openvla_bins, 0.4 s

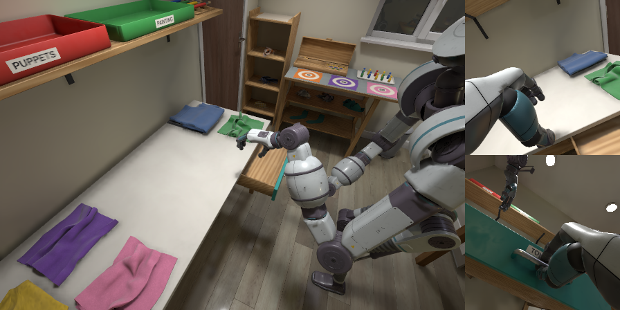R 347 81 1309, -91 -20 36, -7 -78 -63, 0, tips 21 50 152, 31 60 153, 7 57 152. L 89 -24 992, -19 50 84, 87 49 -9, 70, tips 21 -13 153, 30 -103 155, 6 -103 154. Base. Camera 1649, 4 -73 -68

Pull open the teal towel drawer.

135 131 126 128 128 128 0 128 128 128 128 128 128 128 128 128 128 128 128 128 128 128 149 128 128 128 128 128 128 128 128 128 128 128 128
